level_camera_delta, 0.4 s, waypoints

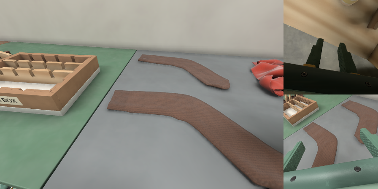R 261 34 153, -68 35 64, 69 2 72, 110. L -357 610 166, -1 97 24, 100 0 2, 30. Base. Head -3 38. Camera 756, 0 62 79, 100 0 0

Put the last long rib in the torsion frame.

R500500500 L604485574479486498500 B500500500
